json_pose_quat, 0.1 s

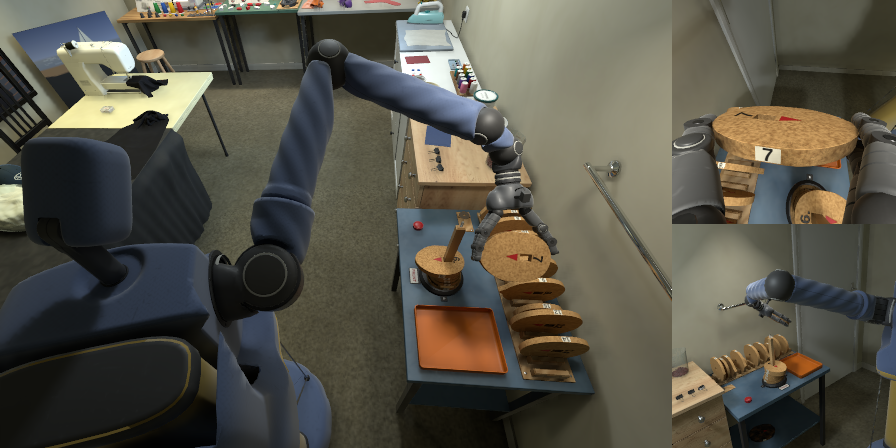R 86 -852 363, -75 9 -66, 19 98 -8, 152, tips 0 -97 174, 15 98 174, -15 91 177. Base. Camera -281 -339 1060, 63 -9 -77, -20 -98 -5
{"arm": {"position": [0.086, -0.852, 0.363], "rotation": [0.412, -0.104, -0.905, -0.003], "gripper": 0.152, "thumb": [0.000, -0.097, 0.174], "index": [0.015, 0.098, 0.174], "middle": [-0.015, 0.091, 0.177]}, "base": [0.000, 0.000, 0.000]}

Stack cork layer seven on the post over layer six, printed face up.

{"arm": {"position": [0.152, -0.827, 0.372], "rotation": [0.533, -0.083, -0.842, -0.024], "thumb": [0.000, -0.081, 0.180], "index": [0.015, 0.080, 0.181], "middle": [-0.015, 0.086, 0.179]}}
